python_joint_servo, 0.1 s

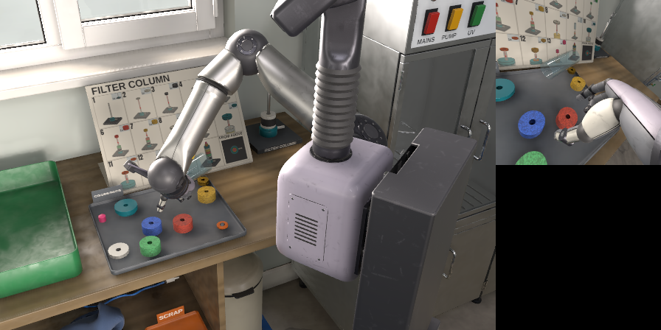R joints 125 2 48 111 95 84 12, 449 -30 107, 43 0 -90, 1 -100 1, 40, tips 12 4 105, 13 75 105, 5 37 62, -8 34 55. Torso joints 774. Base. Camera -243 683 811, 47 -71 -53, -83 -55 -1
arm.servo_j([2.187, 0.031, 0.840, 1.935, 1.651, 1.463, 0.214])
arm.gripper.move(0.040)
arm.move_thumb(0.012, 0.004, 0.105)
arm.move_index(0.013, 0.075, 0.105)
arm.move_middle(0.005, 0.037, 0.062)
arm.move_ring(-0.008, 0.034, 0.055)
torso.move(0.774)
base.move(0.000, 0.000, 0.000)

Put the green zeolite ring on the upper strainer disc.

arm.servo_j([2.061, -0.133, 0.913, 1.784, 1.675, 1.525, 0.276])
arm.move_index(0.013, 0.076, 0.105)
arm.move_middle(0.005, 0.036, 0.062)
